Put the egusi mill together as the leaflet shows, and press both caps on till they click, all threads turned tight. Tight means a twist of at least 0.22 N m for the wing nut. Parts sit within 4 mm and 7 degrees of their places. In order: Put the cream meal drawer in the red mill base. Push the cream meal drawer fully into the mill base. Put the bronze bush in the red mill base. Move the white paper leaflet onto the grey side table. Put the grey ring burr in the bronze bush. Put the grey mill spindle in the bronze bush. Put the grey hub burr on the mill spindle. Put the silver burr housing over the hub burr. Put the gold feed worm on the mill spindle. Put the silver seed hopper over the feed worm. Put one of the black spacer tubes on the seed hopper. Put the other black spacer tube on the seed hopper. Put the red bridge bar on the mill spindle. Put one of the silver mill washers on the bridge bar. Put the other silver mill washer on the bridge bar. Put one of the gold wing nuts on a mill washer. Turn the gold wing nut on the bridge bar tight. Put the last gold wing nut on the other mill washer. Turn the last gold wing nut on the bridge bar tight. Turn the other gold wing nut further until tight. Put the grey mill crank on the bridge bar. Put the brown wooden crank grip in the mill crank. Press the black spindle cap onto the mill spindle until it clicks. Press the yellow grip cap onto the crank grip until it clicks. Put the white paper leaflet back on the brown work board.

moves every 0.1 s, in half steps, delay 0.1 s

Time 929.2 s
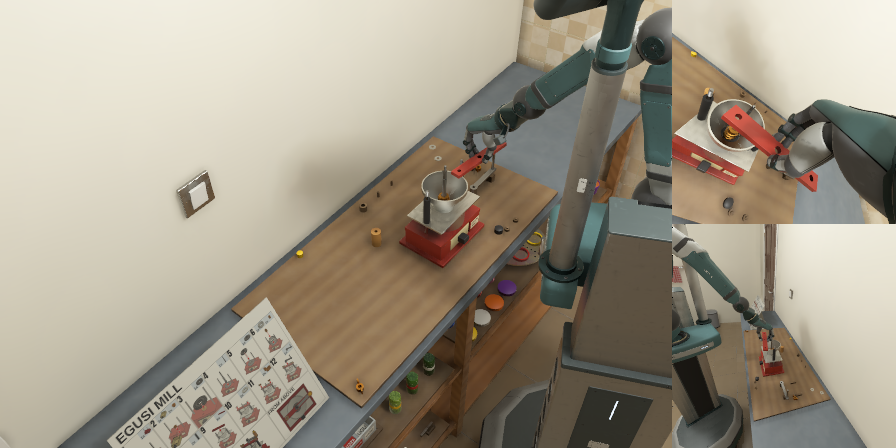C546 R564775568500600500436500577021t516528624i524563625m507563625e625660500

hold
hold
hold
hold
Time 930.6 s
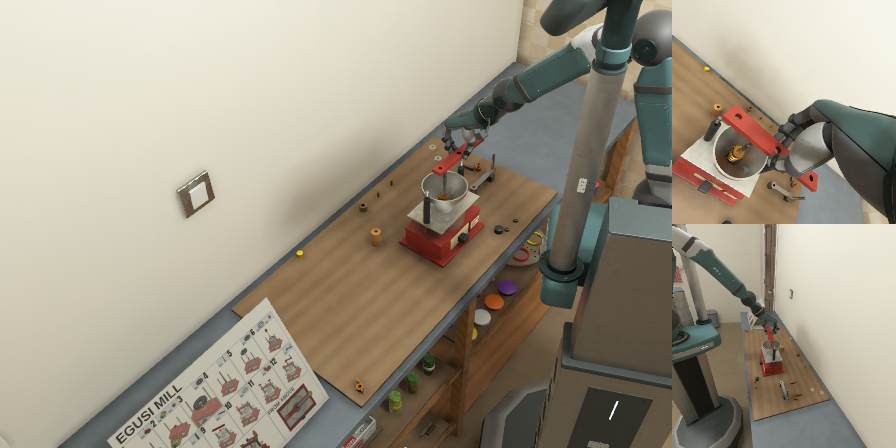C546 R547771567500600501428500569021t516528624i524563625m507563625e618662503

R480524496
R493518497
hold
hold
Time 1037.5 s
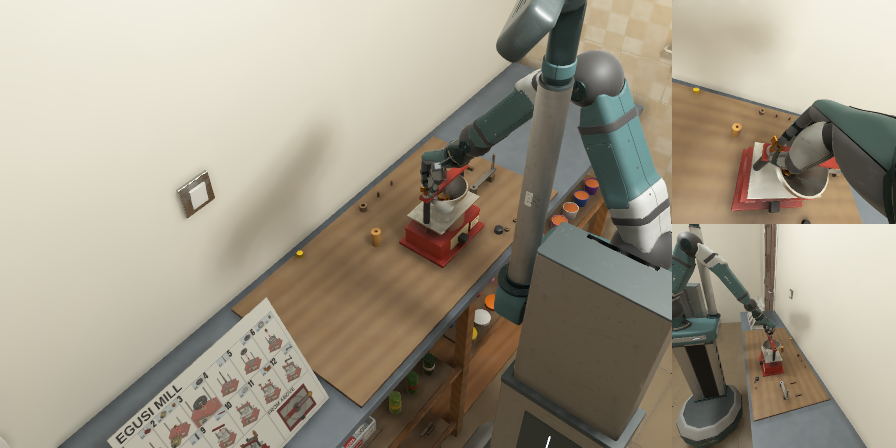C546 R531787553483598488463505593003t516533624i515561626m506540564e591669487

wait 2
Rt500502499i500497499
R500500500t500499500i500499500
Rt500498500i500502500
Rt500496500i500504500
R504498498502496499500t500489500i500511500m500500502
R505496496505492496500t500478500i500522499m501501503
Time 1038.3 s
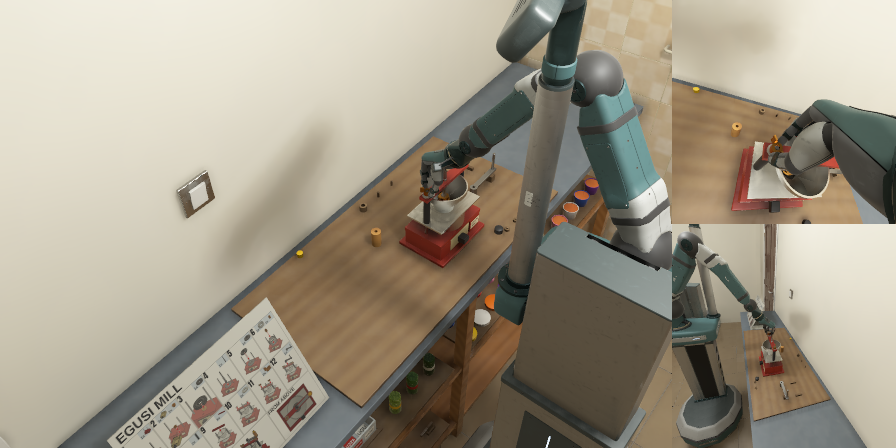C546 R531787553483598488462505593007t516530624i515564626m506540564e591669487

R505496496506488495500t500480500m501502507
R505498496506488493500i500512500m500502507
R505498496506488493500i500504500m500502507
R506496495506488495500
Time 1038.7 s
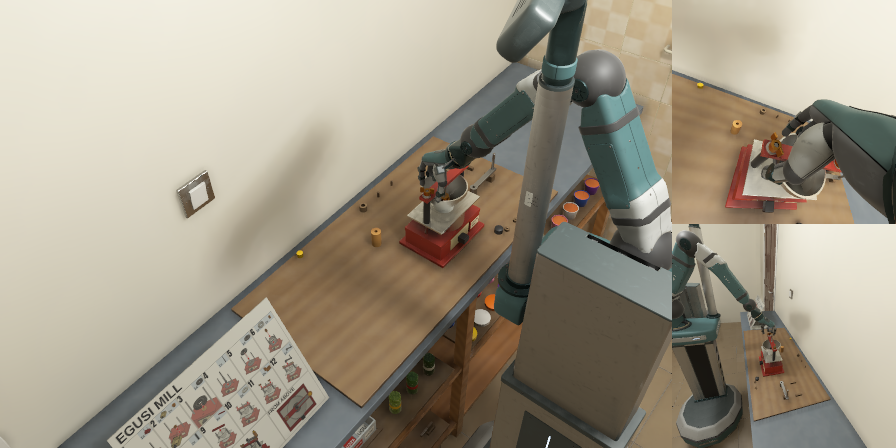C546 R532786552488599491455503589039t516509624i515585625m506542571e592669486

R506496493506488495500
R506498493506488493500
R506498495506488493500
R506498495506488493500
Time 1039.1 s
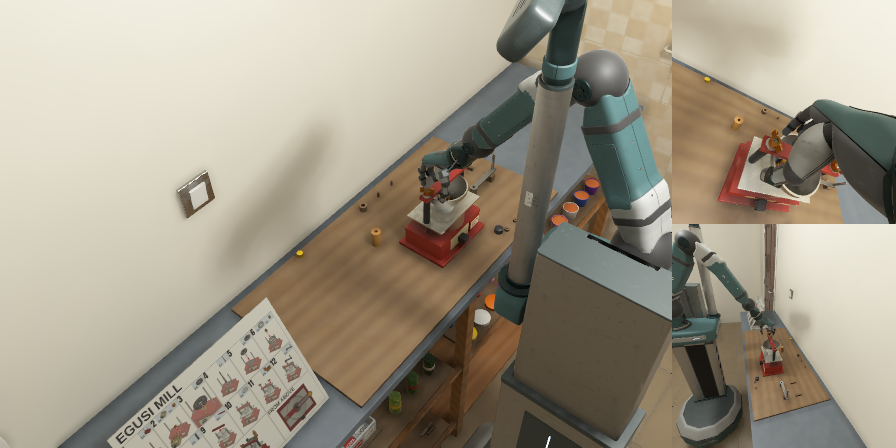C546 R534786551493600494447501585041t516508624i515585625m506543574e593668485

R506496495506488495500
R504496494506488495500
R504498494506488493500
R506498495504490494500
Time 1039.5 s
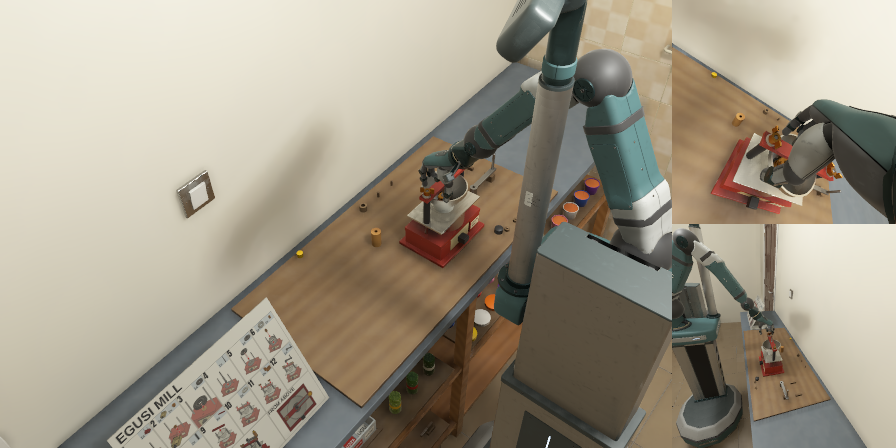C546 R535785550498600498440500580041t516508624i515585625m506543574e593667484

R511498495
R516500492502500499500
R518500491
R517500490
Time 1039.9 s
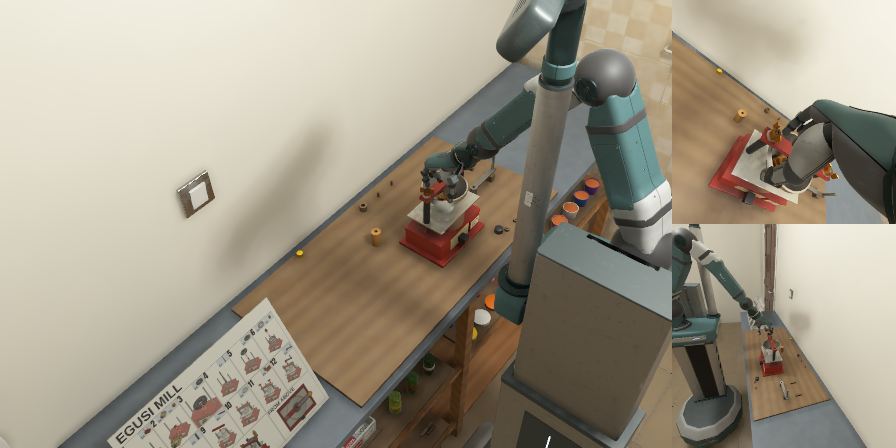C546 R538785548500600500438500578041t516508624i515585625m506543574e595666482

R514500487
R508500485
R505500482
R500500482500498500500
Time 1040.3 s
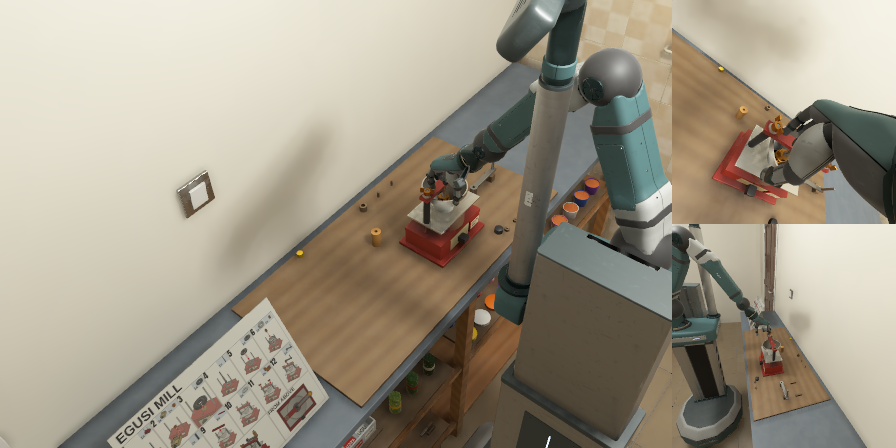C546 R540785546500600500438500578041t516508624i515585625m506543574e596665481

R496500482500496500500
R491500482500496500500
R486500484500496500500i501497500
R483500488500496500500
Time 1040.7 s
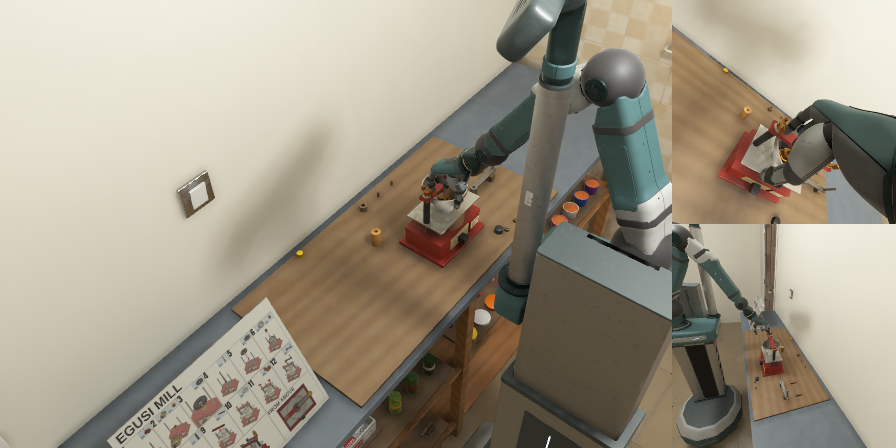C546 R539785542500600500436499577042t516508624i514587625m506543574e596665479

R479500492499494498500i502497501
R477500498i502498501
R477500502
R476502505i504501501
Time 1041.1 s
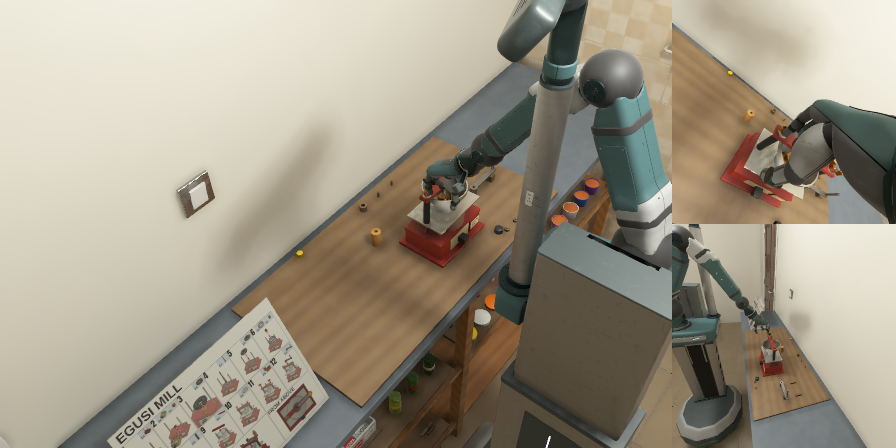C546 R537785543500600500435500576039t516508624i513581625m506543574e595665480

R477502507i504504500
R481502511i503508500
R488502517500500500500i502511500
R494502520i500514500
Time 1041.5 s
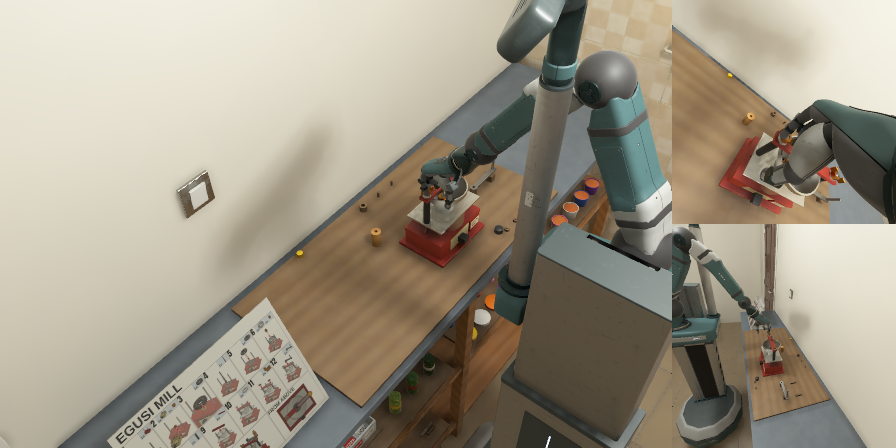C546 R533785544500600500434500575036t516508624i518576625m506543574e593666482

R500502520500502500500i500516500
R508502521500504500500i498512499
R514500516501506502500
R517500512i497504499
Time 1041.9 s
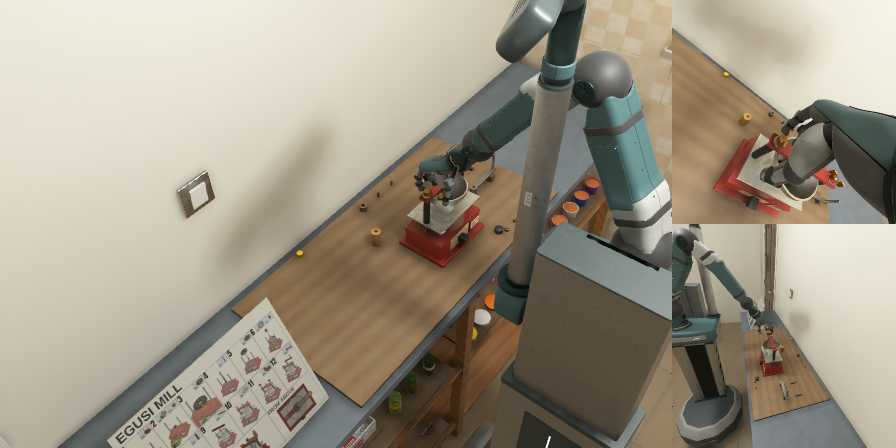C546 R534785548500600500436500577043t516508624i518590625m506543574e593667483

R520498506500504500500i498501500
R521500501i497498500
R520500495500502500500i497495501
R518500491500502500500i497493501
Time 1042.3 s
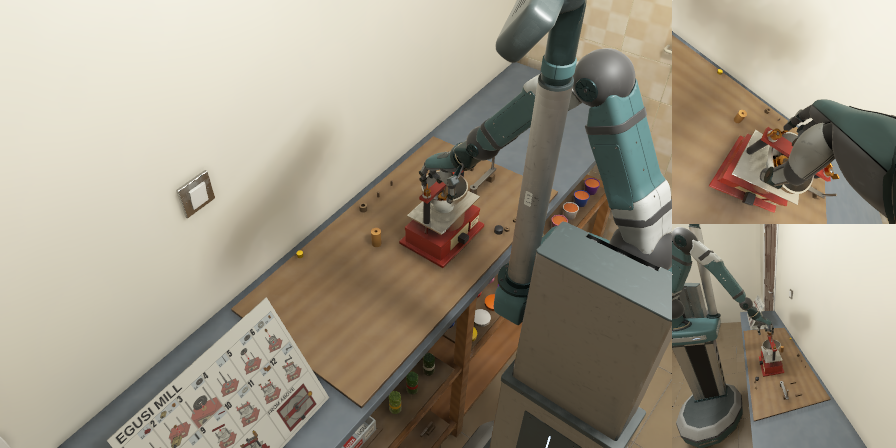C546 R538785548500600500438500578045t516508624i515594625m506543574e595666483

R516500486i499491501
R513500485i500491500
R508500483500498500500i500491500
R502500481i501492500
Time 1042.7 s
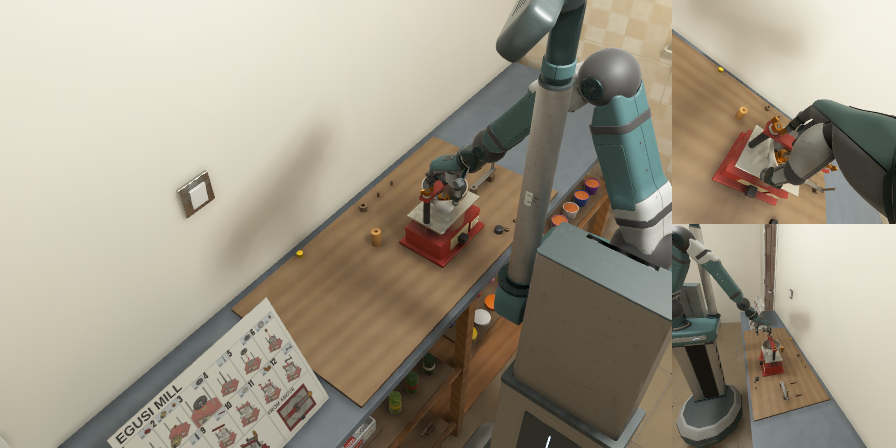C546 R540785546500600500438500579043t516508624i514589625m506543574e596665481

R497500479500496500500i501492500
R493500481499496498500
R487500486499496498500
R481500489500496500500i502496500
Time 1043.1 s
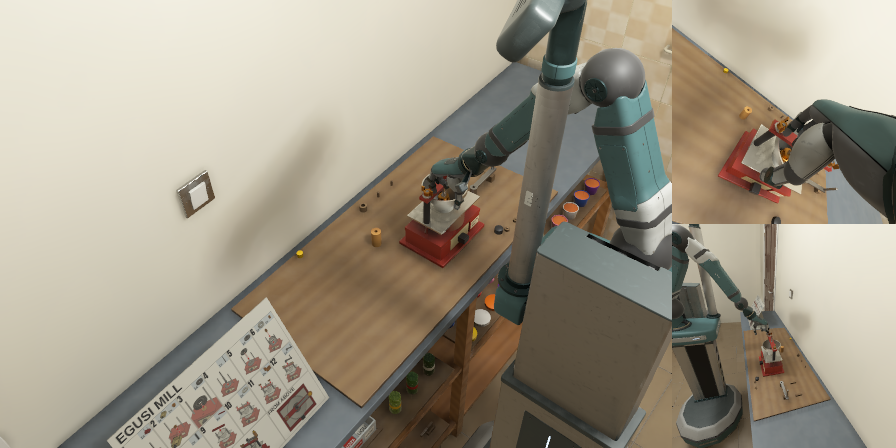C546 R540785543500600500436500577040t516508624i514583625m506543574e596665480

R480500494500496500500i502498501
R479500497500496500500i502500501
R479500503i502502501
R481502507500498500500i502504500
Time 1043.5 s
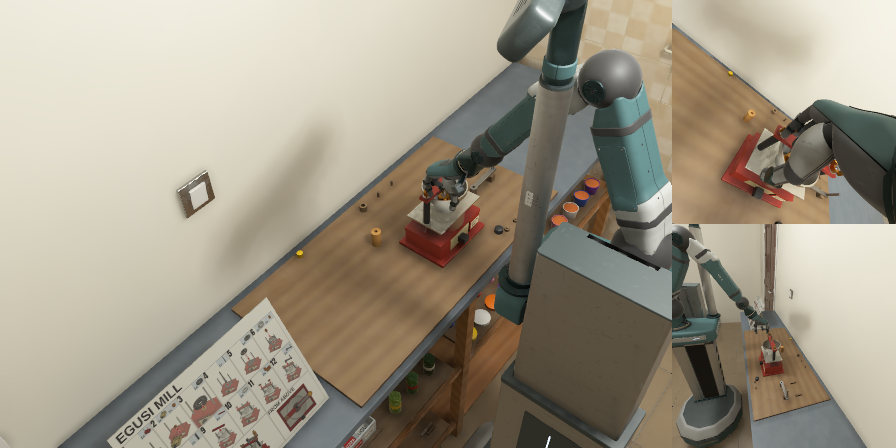C546 R536785542500600500434500575038t516508624i515579626m506543574e595665480

R482502513i501505500
R485500516i501507500
R491500518500500500500i500509500
R497500521500502500500i499510500
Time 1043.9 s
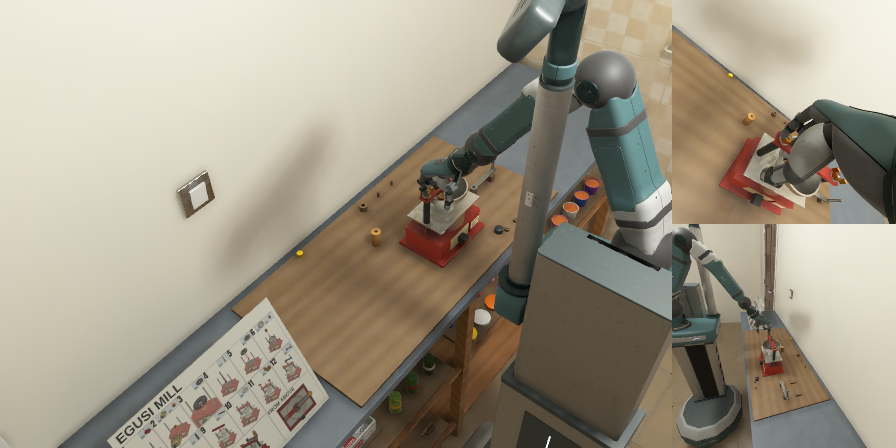C546 R533785544500600500434500575038t516508624i517579626m506543574e593666482

R503502521500504500500i498511499
R509502518500504500500i498509499
R515500517500504500500
R518498514501506502500i498504499
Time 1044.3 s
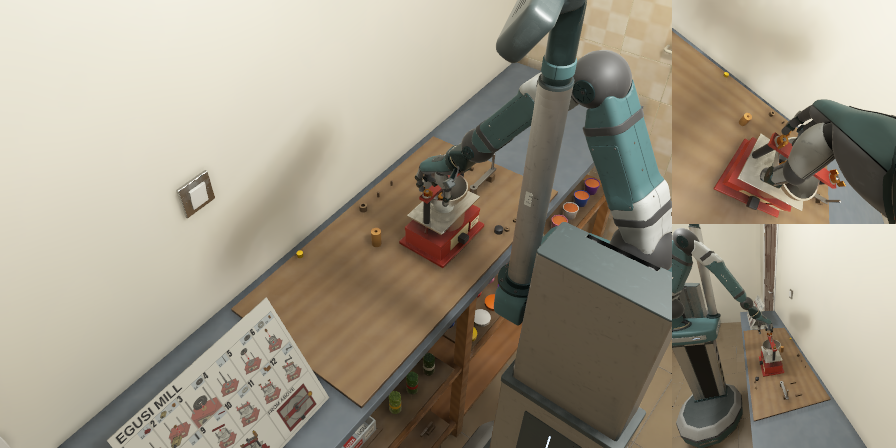C546 R534786547500600500435500576042t516508624i517588625m506543574e593667483

R519498509i497502500
R519500502500504500500i497499500
R521500497i498497500
R521500492i499495500
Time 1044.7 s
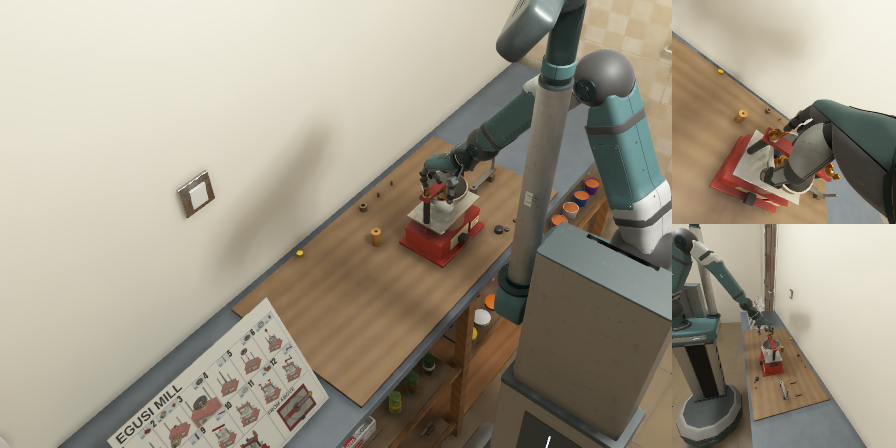C546 R537786548500600500438500578044t516508624i514592625m506543574e595666483

R516500488i499494500
R513500485i500494500
R508500483i500493501
R505500482500498500500i501492501
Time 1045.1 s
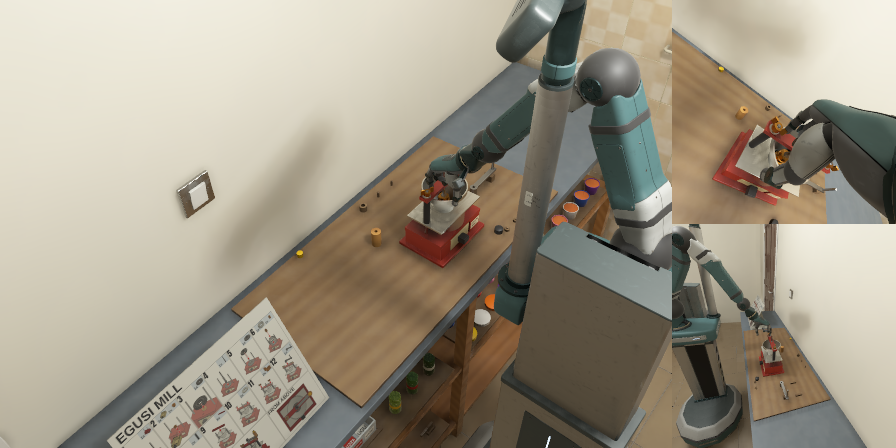C546 R540786545500600500438500578043t516508624i514590625m506543574e596665481

R498500481500496500500i501492501
R493500481500496500500i501492500
R488500484500496500500i502493500
R483500488500494500500
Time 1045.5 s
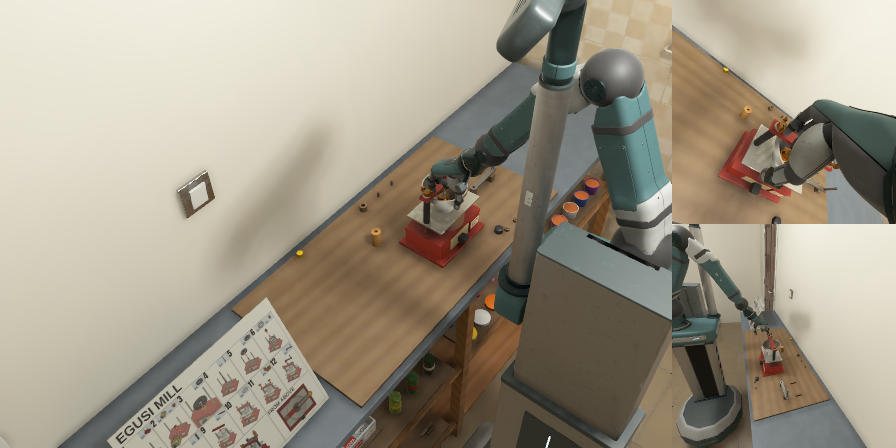C546 R540786543500600500437500577041t516508624i514584625m506543574e596665480

R479500492
R479500497500496500500i502499500
Ri502501500
Ri502504500
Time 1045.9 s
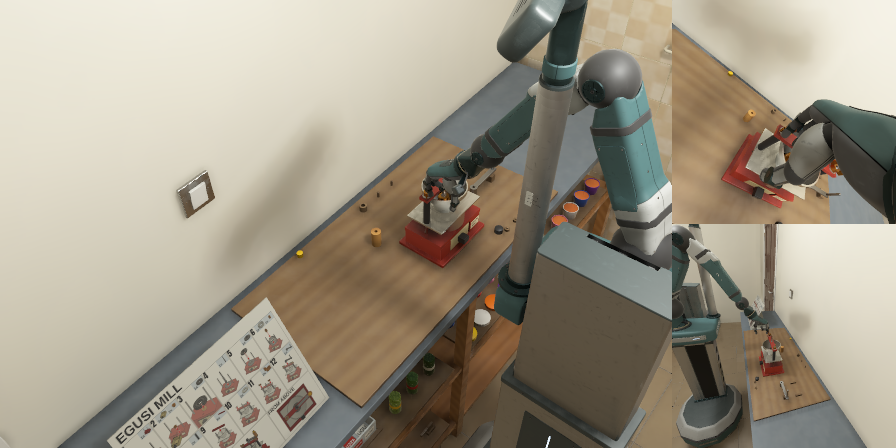C546 R536786542500600500434500576038t516508624i515579625m506543574e595665480

R495500498i501505501
Ri501506501
Ri501506500
R492500502i500506500
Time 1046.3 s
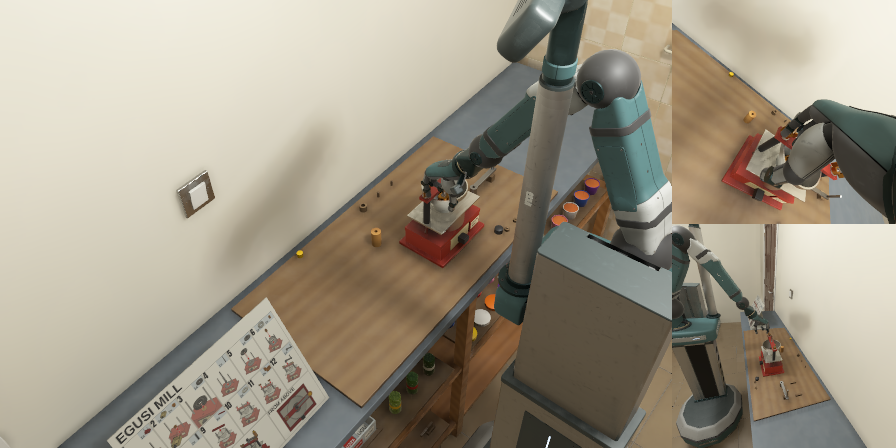C546 R536786542500600500434500575039t516508624i516582626m506543574e595665480

R487500506i500506500
R484500512i500506500
R483500517
R489500519i499507499
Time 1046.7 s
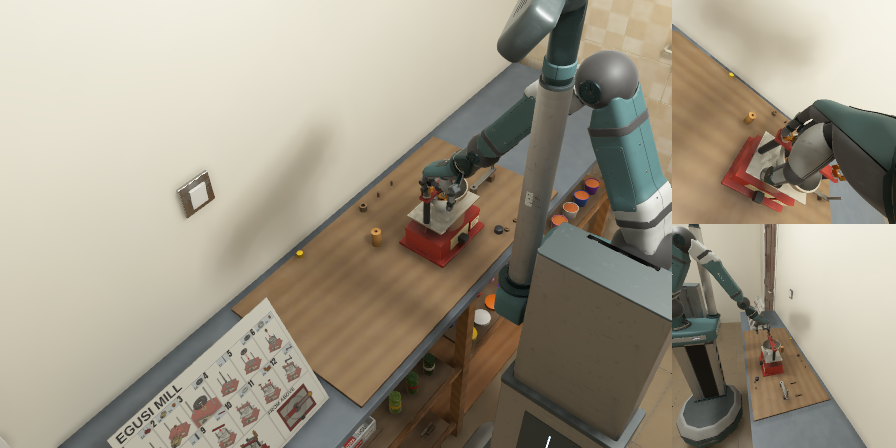C546 R534786543500600500434500575039t516508624i516582626m506543574e593666481

R494500520500502500500i499508499
R499500521i498508499
R505500520500504500500
R510500517
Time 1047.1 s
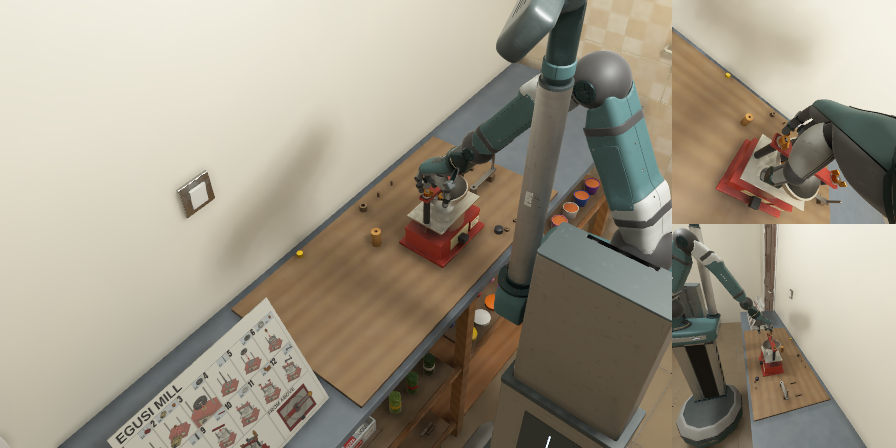C546 R533786546500600500435500576042t516508624i516587625m506543574e593667483

R516500515500504500500
R519500511500504500500i498501499
R520500504500504500500i498499500
R522500499501504502500i498497500
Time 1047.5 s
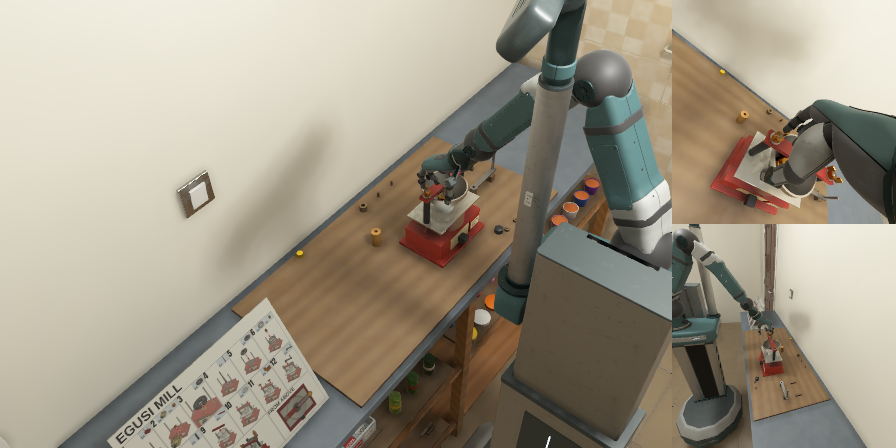C546 R536786549500600500437500578044t516508624i515591625m506543574e594667483

R522498494i499496500
R517500490i499495500
R514500487i500494500
R510500484i500494501
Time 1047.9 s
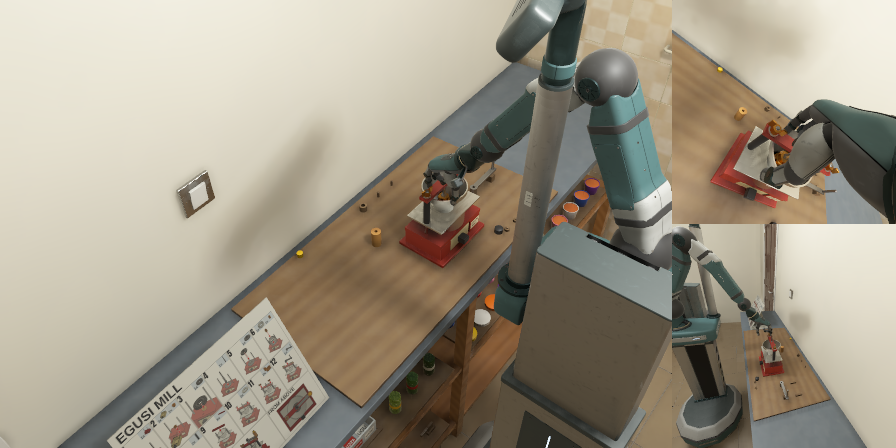C546 R539786547500600500438499578043t516508624i514590625m506543574e595666482

R507500481499498498500i500493501
R501500479i500493501
R495500480500496500500i501492500
R490500483500496500500i502493500
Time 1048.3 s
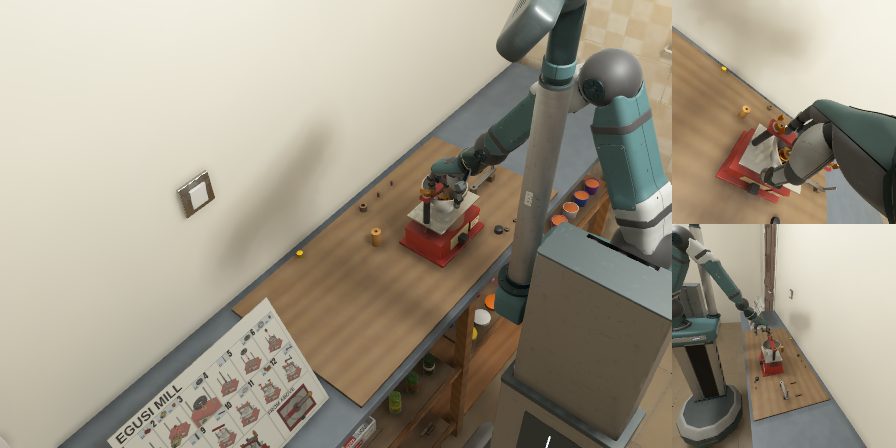C546 R540786544500600500437500578042t516508624i513587625m506543574e596665480

R485500487500496500500
R482500491500496500500
R480500494500496500500i502498500
R478500499500496500500
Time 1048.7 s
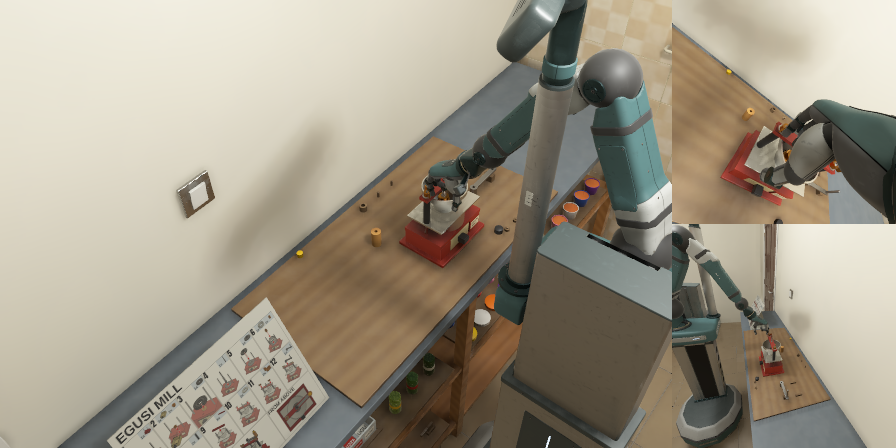C546 R537786542500600500435500576039t516508624i514580625m506543574e595665480

R478500504i502502501
R480502509i502504501
R484502512i502506501
R487502510i501508500
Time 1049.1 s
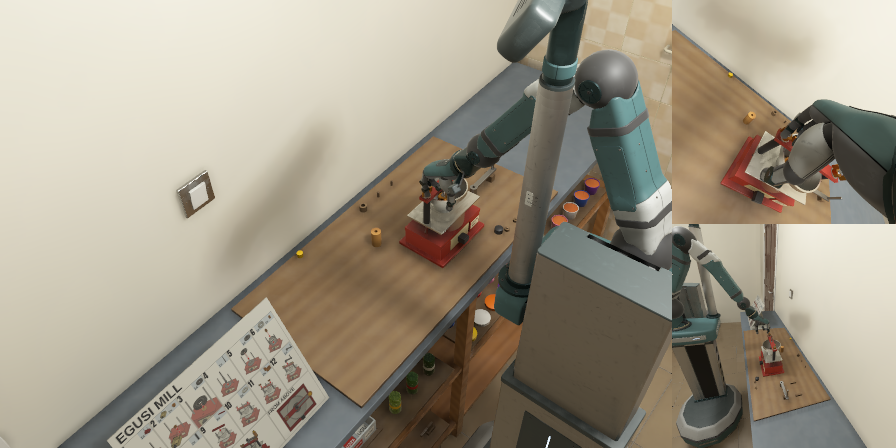C546 R534786543500600500434500575037t516508624i516577626m506543574e593666481

Ri500511500
Ri499513500
Ri499511499
Ri499510499
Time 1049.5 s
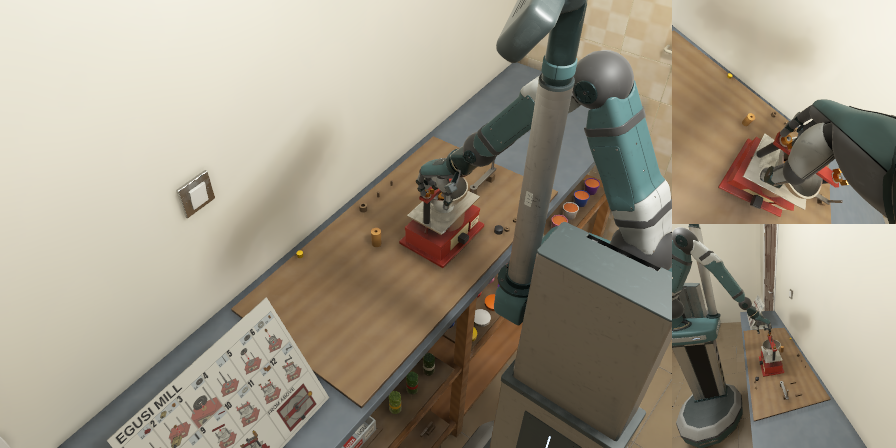C546 R533786544500600500434500575040t516508624i517583626m506543574e593667482

Ri498508499
R497500504
R497502504i498503499
R498502505
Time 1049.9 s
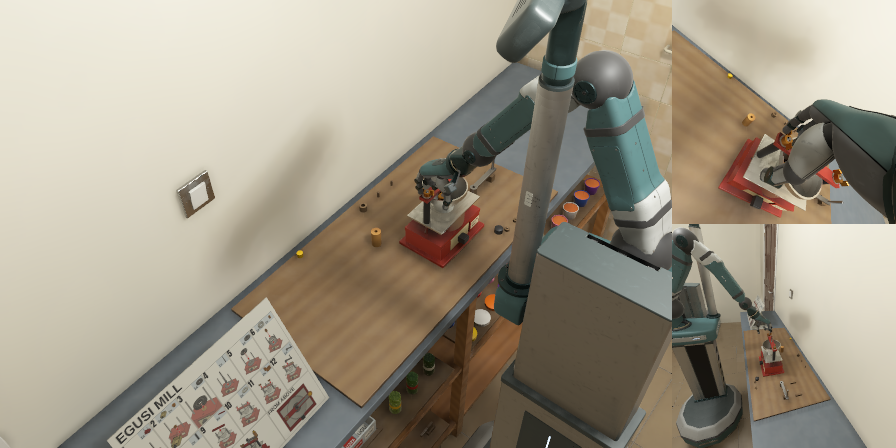C546 R533786544500600500434500575043t516508624i516589625m506543574e592667482

R498500510i498501500
R500500513i499501500
R500500513500502500500i499500500
R503500512i499500500
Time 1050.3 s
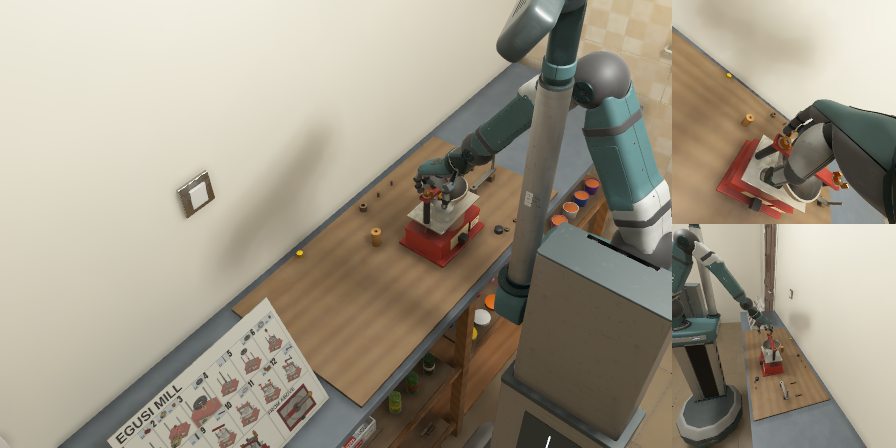C546 R532787546500600500434500575043t516508624i515588625m506543574e592667483

R506500513500502500500i499500500
R508500512500502500500i499500500
R510500511500504500500
R511500508
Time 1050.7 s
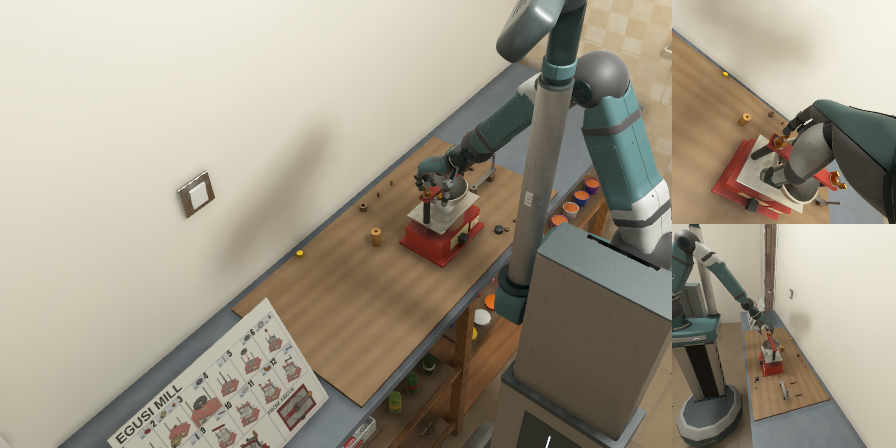C546 R533787548500600500435500576042t516508624i515586625m506543574e592668484

R512500507i499500500
R513500505500504500500
R515500504i500499500
R514500502
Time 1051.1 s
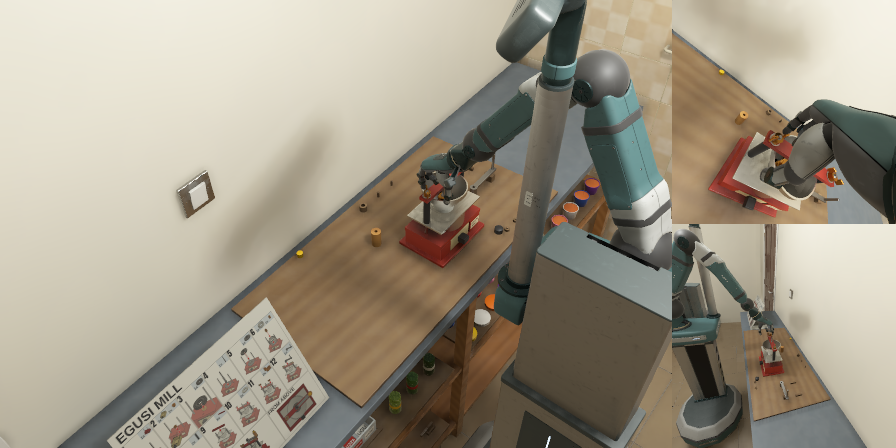C546 R535787549500600500437500578042t516508624i515587625m506543574e593667484

R513500500500502500500
R513500499i499498500
R514500496
R513500494i499497500
